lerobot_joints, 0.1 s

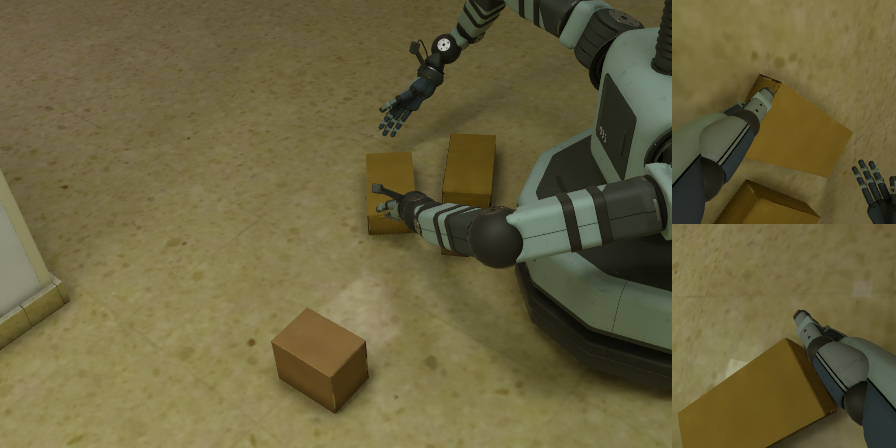R joints 111 59 -28 72 -65 -22 49, 424 -472 150, 31 91 -29, 58 -42 -70, 25, tips 48 87 62, 22 121 81, 4 129 86, -15 122 81. L joints 81 4 61 78 -1 -7 65, 460 -222 169, -10 -99 11, -25 13 96, 25, tips 47 -87 62, 22 -120 81, 4 -129 85, -15 -122 82. Torso joints 20. Camera 587 1029 1176, 1 -75 -66, -99 6 -8
{"right_j1.pos": 111.1, "right_j2.pos": 59.1, "right_j3.pos": -28.0, "right_j4.pos": 72.2, "right_j5.pos": -65.1, "right_j6.pos": -22.1, "right_j7.pos": 49.0, "right_grip.pos": 31, "right_thumb_x.pos": 47.7, "right_thumb_y.pos": 87.2, "right_thumb_z.pos": 61.5, "right_index_x.pos": 22.3, "right_index_y.pos": 120.9, "right_index_z.pos": 80.9, "right_middle_x.pos": 3.9, "right_middle_y.pos": 128.6, "right_middle_z.pos": 85.9, "right_ring_x.pos": -15.0, "right_ring_y.pos": 121.9, "right_ring_z.pos": 81.4, "left_j1.pos": 81.3, "left_j2.pos": 3.5, "left_j3.pos": 60.6, "left_j4.pos": 78.2, "left_j5.pos": -0.9, "left_j6.pos": -6.7, "left_j7.pos": 65.4, "left_grip.pos": 31, "left_thumb_x.pos": 46.6, "left_thumb_y.pos": -87.2, "left_thumb_z.pos": 62.2, "left_index_x.pos": 22.0, "left_index_y.pos": -120.2, "left_index_z.pos": 81.3, "left_middle_x.pos": 3.8, "left_middle_y.pos": -129.3, "left_middle_z.pos": 85.1, "left_ring_x.pos": -15.2, "left_ring_y.pos": -121.7, "left_ring_z.pos": 82.2, "t1.pos": 20.3}

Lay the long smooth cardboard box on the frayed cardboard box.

{"right_j1.pos": 102.1, "right_j2.pos": 60.9, "right_j3.pos": -18.9, "right_j4.pos": 68.9, "right_j5.pos": -63.2, "right_j6.pos": -21.3, "right_j7.pos": 47.7, "right_grip.pos": 31, "right_thumb_x.pos": 46.7, "right_thumb_y.pos": 87.2, "right_thumb_z.pos": 62.5, "right_index_x.pos": 22.4, "right_index_y.pos": 121.0, "right_index_z.pos": 80.9, "right_middle_x.pos": 3.7, "right_middle_y.pos": 129.2, "right_middle_z.pos": 85.6, "right_ring_x.pos": -15.1, "right_ring_y.pos": 121.9, "right_ring_z.pos": 81.4, "left_j1.pos": 76.7, "left_j2.pos": 1.3, "left_j3.pos": 59.2, "left_j4.pos": 71.6, "left_j5.pos": -3.3, "left_j6.pos": -9.8, "left_j7.pos": 63.3, "left_grip.pos": 31, "left_thumb_x.pos": 46.6, "left_thumb_y.pos": -87.2, "left_thumb_z.pos": 62.2, "left_index_x.pos": 22.0, "left_index_y.pos": -120.3, "left_index_z.pos": 81.2, "left_middle_x.pos": 3.0, "left_middle_y.pos": -128.5, "left_middle_z.pos": 85.3, "left_ring_x.pos": -15.2, "left_ring_y.pos": -121.7, "left_ring_z.pos": 82.2, "t1.pos": 20.2}
